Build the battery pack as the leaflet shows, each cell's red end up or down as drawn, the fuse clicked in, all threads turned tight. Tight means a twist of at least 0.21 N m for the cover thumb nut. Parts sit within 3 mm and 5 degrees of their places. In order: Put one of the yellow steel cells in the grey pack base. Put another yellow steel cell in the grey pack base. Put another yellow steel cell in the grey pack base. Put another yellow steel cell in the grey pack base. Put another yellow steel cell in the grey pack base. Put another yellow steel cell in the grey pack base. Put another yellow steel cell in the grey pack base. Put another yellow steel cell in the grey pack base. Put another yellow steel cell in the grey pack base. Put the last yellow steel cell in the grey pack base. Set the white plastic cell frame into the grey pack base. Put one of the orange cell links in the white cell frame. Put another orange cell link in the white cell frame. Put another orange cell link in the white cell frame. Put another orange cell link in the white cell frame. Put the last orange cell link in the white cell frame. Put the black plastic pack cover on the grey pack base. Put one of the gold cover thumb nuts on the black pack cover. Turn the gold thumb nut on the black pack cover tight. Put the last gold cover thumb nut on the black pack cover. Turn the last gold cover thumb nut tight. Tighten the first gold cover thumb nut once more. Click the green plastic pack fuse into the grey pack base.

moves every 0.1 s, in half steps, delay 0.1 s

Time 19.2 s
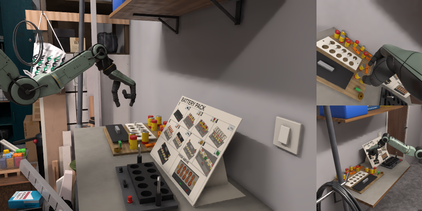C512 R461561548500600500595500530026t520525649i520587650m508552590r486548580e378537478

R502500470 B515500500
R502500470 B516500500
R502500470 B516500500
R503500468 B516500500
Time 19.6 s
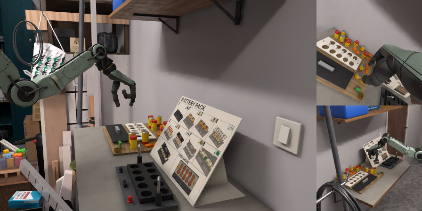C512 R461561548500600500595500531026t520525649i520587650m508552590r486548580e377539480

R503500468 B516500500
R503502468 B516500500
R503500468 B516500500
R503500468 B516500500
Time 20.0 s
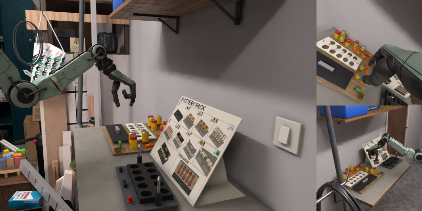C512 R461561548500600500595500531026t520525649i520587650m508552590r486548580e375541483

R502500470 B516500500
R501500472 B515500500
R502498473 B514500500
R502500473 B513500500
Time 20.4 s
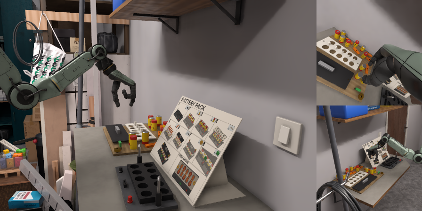C512 R461561548500600500595500531026t520525649i520587650m508552590r486548580e374543487

R500500474 B512500500
R501500479 B511500500
R501500482 B510500500
R502500483 B508500500
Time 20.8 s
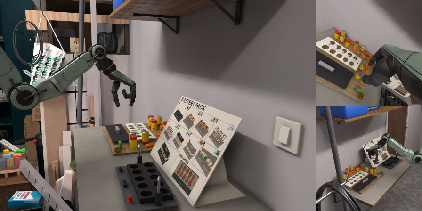C512 R461561548500600500595500531026t520525649i520587650m508552590r486548580e372544489

R502500486 B507500500
R500500487 B506500500
R500500490 B504500500
hold
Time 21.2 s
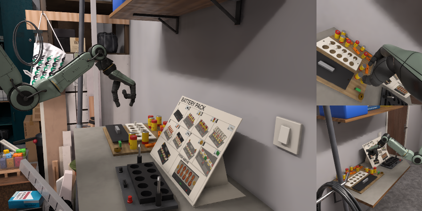C512 R461561548500600500595500531026t520525649i520587650m508552590r486548580e372545491

B501500500
R500498497
R500500497 B501500500
R499500496 B502500500
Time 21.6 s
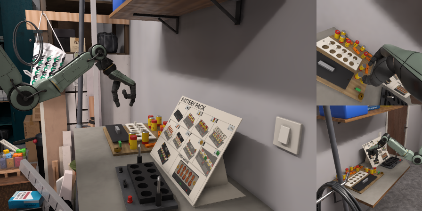C512 R461561548500600500595500531026t520525649i520587650m508552590r486548580e372545491

R499500493 B504500500
R501500492 B505500500
R501500492 B505500500
R501498489 B505500500
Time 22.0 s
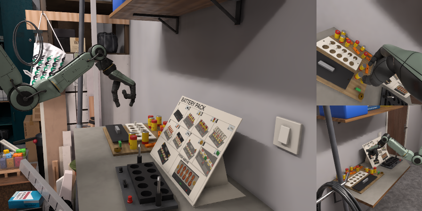C512 R461561548500600500595500531026t520525649i520587650m508552590r486548580e371545492

R502498486 B506500500
R501500484 B507500500
R501500484 B508500500
R501500484 B509500500
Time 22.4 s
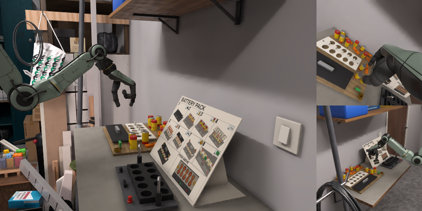C512 R461561548500600500595500531026t520525649i520587650m508552590r486548580e371546493

R501500484 B510500500
R501500482 B510500500
R501500479 B510500500
R501500479 B510500500
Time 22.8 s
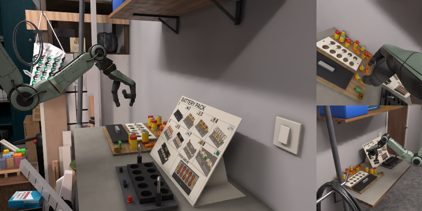C512 R461561548500600500595500531026t520525649i520587650m508552590r486548580e370546496

R501500479 B510500500
R501500479 B510500500
R501500479 B511500500
R502500480 B511500500
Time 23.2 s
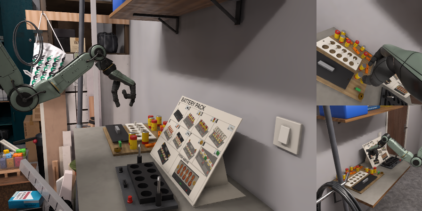C512 R461561548500600500595500531026t520525649i520587650m508552590r486548580e369547498

R502500480 B510500500
R501500479 B510500500
R501500479 B510500499
R500500480 B510500499
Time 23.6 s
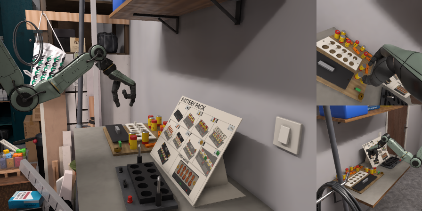C512 R461561548500600500595500531026t520525649i520587650m508552590r486548580e368548501

R501500482 B509500500
R502500483 B509500500
R501500484 B509500500
R501500484 B508500500
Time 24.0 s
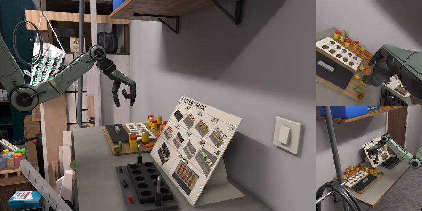C512 R461561548500600500595500530026t520525649i520587650m508552590r486548580e367548503

R502500486 B507500500
R500500487 B506500500
R499500488 B505500500
R500500490 B504500500
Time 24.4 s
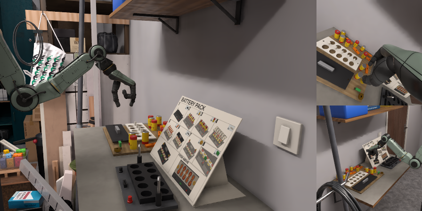C512 R461561548500600500595500530026t520525649i520587650m508552590r486548580e367549505

R501498492 B504500500
R501498494 B503500500
R500500497 B502500500
hold
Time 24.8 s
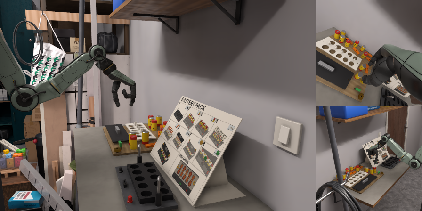C512 R461561548500600500595500530026t520525649i520587650m508552590r486548580e366549506

hold
hold
hold
hold
hold
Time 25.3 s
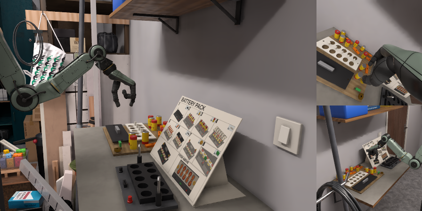C512 R461561548500600500595500530026t520525649i520587650m508552590r486548580e366549506

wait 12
R498500501
R498500504 B500500498
R496500505500498500500 B500500495
R496500505 B500500492
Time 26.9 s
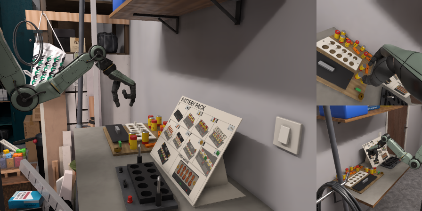C512 R461561548500600500595500530026t520525649i520587650m508552590r486548580e366549506

R495500506500498500500 B500500489
R493500511500498500500 B500500487
R491500517500496500500 B500500485
R487500523500496500500 B500500483
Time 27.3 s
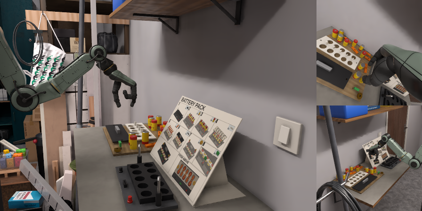C512 R462561546500600500596500529026t520525649i520587650m508552590r486548580e367549505

R484498525500494500500 B500500481
R484498528500494500500 B500500480
R482500532500492500500 B500500479
R479500534500492500500 B500500478
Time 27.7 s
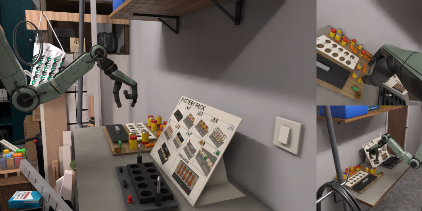C512 R463561544500600499596500527026t520525649i520587650m508552590r486548580e368549505

R480500536501492502500 B500500477
R479500539501492502500 B500500477
R478500540500492500500 B500500477
R477500538502490499500 B500500478
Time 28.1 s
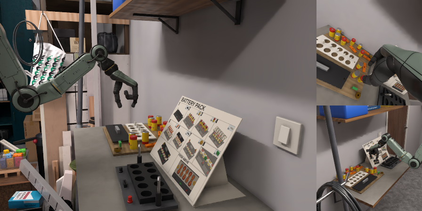C512 R464561543500600499596501527026t520525649i520587650m508552590r486548580e368549504

R477500538502490499500 B500500478
R477500538500492500500 B500500479
R478500537501492502500 B500500480
R480500536501492502500 B500500481
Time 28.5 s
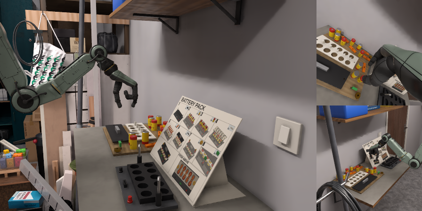C512 R464561543500600500596500527026t520525649i520587650m508552590r486548580e368550504

R480500536500492500500 B500500483
R480500533500492500500 B500500485
R482498529500494500500 B500500488
R485498527500494500500 B500500490
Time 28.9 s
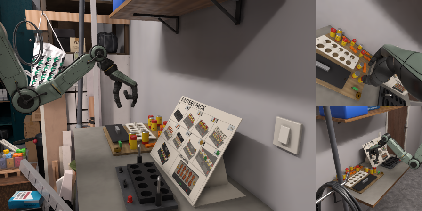C512 R463561544500600500596500528026t520525649i520587650m508552590r486548580e368550504

R487500523500494500500 B500500492
R491500517 B500500494
R493500513501498502500
R493500513501496502500
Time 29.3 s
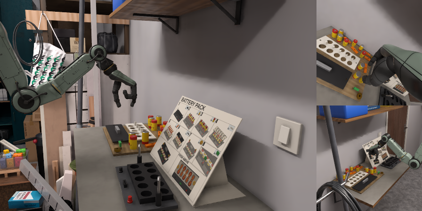C512 R462561546500600500596500529026t520525649i520587650m508552590r486548580e368550504

R493500511 B500500499
R495500509500498500500 B500500497
R495500506 B500500495
R496500505 B500500494
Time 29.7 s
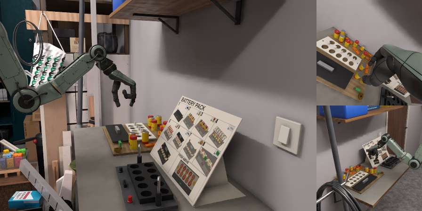C512 R461561548500600500595500530026t520525649i520587650m508552590r486548580e368550505

R496500508500498500500 B500500493
R493500511 B500500491
R491500512500496500500 B500500489
R491500515 B500500488
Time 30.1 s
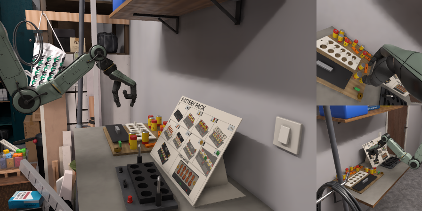C512 R462561546500600500596500529026t520525649i520587650m508552590r486548580e369550504

R491500517500496500500 B500500488
R488500520500496500500 B500500487
R487500523500494500500 B500500486
R487500523500494500500 B500500485
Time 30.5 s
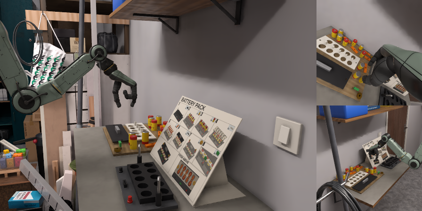C512 R463561545500600500596500528026t520525649i520587650m508552590r486548580e369551504

R486500524500494500500 B500500484
R484500525500494500500 B500500483
R484500525500494500500 B500500483
R484500528501494502500 B500500483
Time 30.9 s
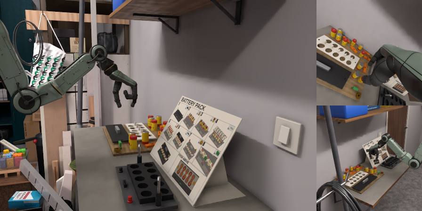C512 R463561544500600499596500528026t520525649i520587650m508552590r486548580e369551503

R483498531501494502500 B500500482
R483498531502494499500 B500500482
R483500531502494499500 B500500483
R480500530500492500500 B500500483
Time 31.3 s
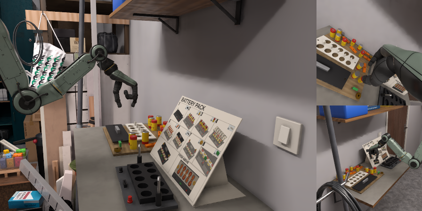C512 R464561544500600500596500527026t520525649i520587650m508552590r486548580e370551503

R480500530500492500500 B500500483
R482500529500494500500 B500500484
R483500531501494502500 B500500485
R485500529501494502500 B500500485
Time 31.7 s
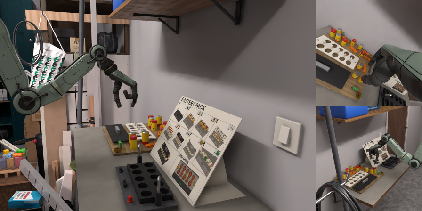C512 R463561544500600500596500527026t520525649i520587650m508552590r486548580e370551502

R485500527500494500500 B500500486
R484500525500494500500 B500500487
R484500525500494500500 B500500488
R487500523500494500500 B500500489
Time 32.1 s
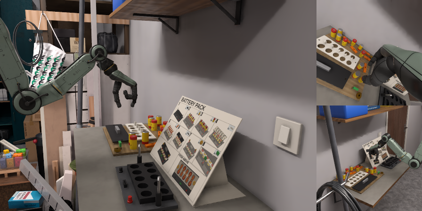C512 R463561545500600500596500528026t520525649i520587650m508552590r486548580e370551502

R489500521 B500500490
R490498520500496500500 B500500492
R491498517500496500500 B500500493
R491500515501496502500 B500500494
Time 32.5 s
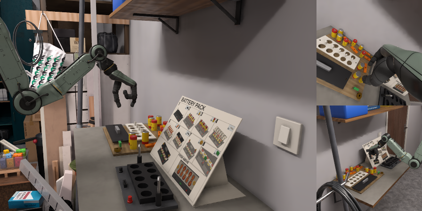C512 R463561546500600499596500528026t520525649i520587650m508552590r486548580e370551502

R491500512501496502500 B500500496
R493500511 B500500498
R495500509502498499500
R498500507
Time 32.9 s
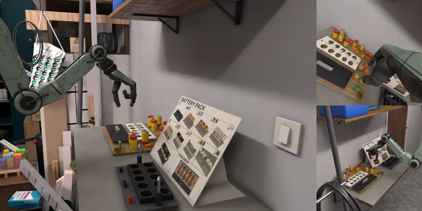C512 R462561547499600500596501529026t520525649i520587650m508552590r486548580e370551502

R496500505
hold
hold
hold
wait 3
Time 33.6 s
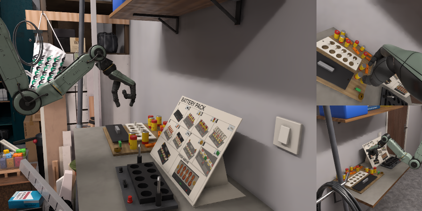C512 R461561548500600500595500530026t520525649i520587650m508552590r486548580e370552502

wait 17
R504508499500510500500
R510518497500522500500
R512528496500528500500
R514532495500532500500
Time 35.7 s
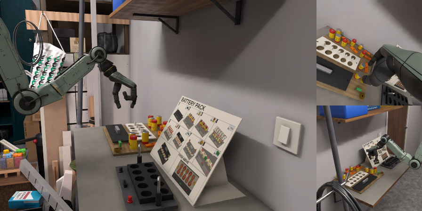C512 R463564547500600501598500519026t520525649i520587650m508552590r486548580e369552502

R516534495499536498500
R516534495499536498500
R516534495500536500500
R515534496500534500500
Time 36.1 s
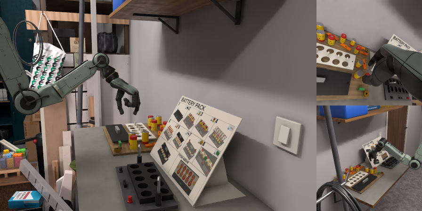C512 R466572546500600500600500493026t520525649i520587650m508552590r486548580e369551504

R516540495499534498500
R516546495499532498500
R510554497500524500500
R504554499500514500500
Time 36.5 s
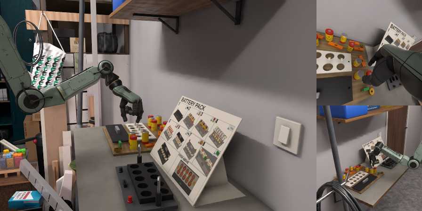C512 R470581545500600500595500468026t520525649i520587650m508552590r486548580e371551506

R502534499
R499510498
hold
hold
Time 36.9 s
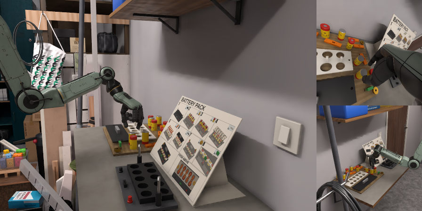C512 R470587545500600500593500464026t520525649i520587650m508552590r486548580e370551506

hold
R500520500
R499540498500502500500
R497544500
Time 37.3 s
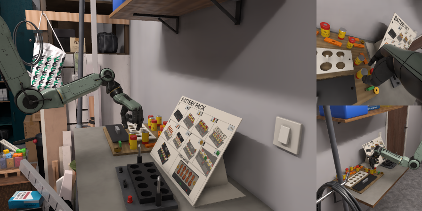C512 R470590545500600500593500464026t520525649i520587650m508552590r486548580e370551506

R498538501
R500526500499500498500
R500512500
R500504500
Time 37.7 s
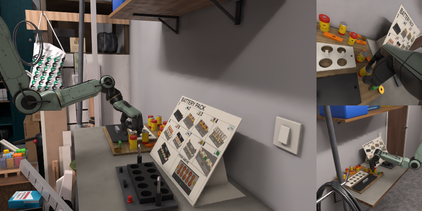C512 R470597545500600500593500464026t520525649i520587650m508552590r486548580e368551505

hold
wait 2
Rt499504500i500496500
Rt500505500i501494500
Rt500505500
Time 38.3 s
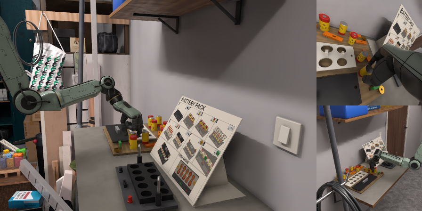C512 R470598545500600500593499464023t519527649i520586650m508552590r486548580e368551505

Rt500505500i500494500
Rt500504500i500499500
Rt500500499i500498500
Rt500507498i501491498m500500498r500500498
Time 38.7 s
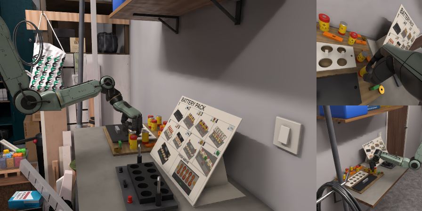C512 R470598545500600500593499464016t520532649i520582650m508552590r486548580e368551505

Rt501515496i502482495m500499496r500500496
R500484500t502520495i503479494
R500458500i503481494m500500496r500500496
R500432500t502520495m500500496r500500497
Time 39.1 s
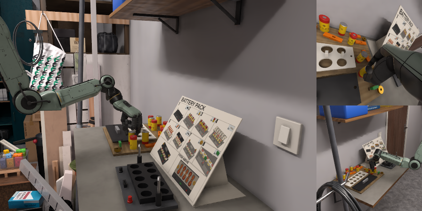C512 R470595545500600500593499464014t519533648i520579650m508552586r486548576e368551505

R502418499t502519495i503482495m500500496r500500497
R507414489498498501500t502518495i503483495m500500496r500501497
R513416475500496503500t502517496i503484496m500500496r500501497
R526432455501492502500t502516496i502485496m500500496r500501497
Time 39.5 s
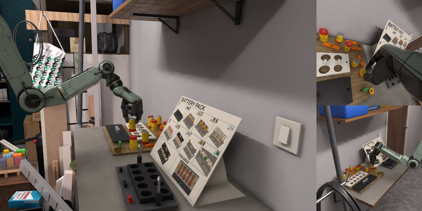C512 R471578543501600500594499465014t519533648i521579650m508552581r486549572e371550507

R539456432500488500500t502515496m500500496r500501497
R544482416500484500500t501514496i501486496m500501497r500501497
R549500409500484500500t501513497r500501498
R547510408500484500500i502487497m500502499r500502498
